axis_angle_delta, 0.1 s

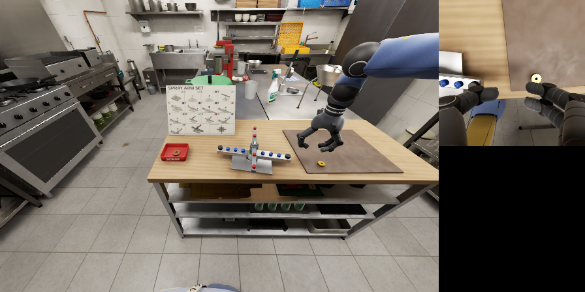R 684 -358 967, 0 1 -100, -3 -100 -1, 46, tips 0 -35 158, 15 33 160, -15 33 160. Base. Camera 140 3 1409, 75 9 -65, 12 -99 -1

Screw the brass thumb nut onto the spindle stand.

position: 0.0 -4.7 -1.4; rotation: -0.98 -0.18 -0.04 0.4; gripper: 4.6; thumb: 0.0 0.0 0.0; index: 0.0 0.0 0.0; middle: 0.0 0.0 0.0
base: 0.0 0.0 0.0
